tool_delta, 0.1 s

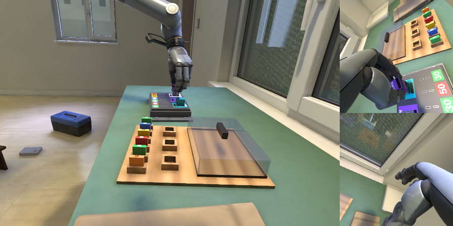R 63 -314 254, 0 100 0, 99 0 -13, 96, tips 17 -13 122, 29 106 124, 6 107 125, -18 107 121. L 31 160 691, -1 100 0, -43 -1 90, 21, tips 16 -28 123, 25 -65 124, 6 -65 125, -13 -42 57. Camera 1054, 2 36 93, 100 -5 0

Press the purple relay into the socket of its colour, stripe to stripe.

R499500500 L486520500500500518485t510451472i498527489m500528485r500499499
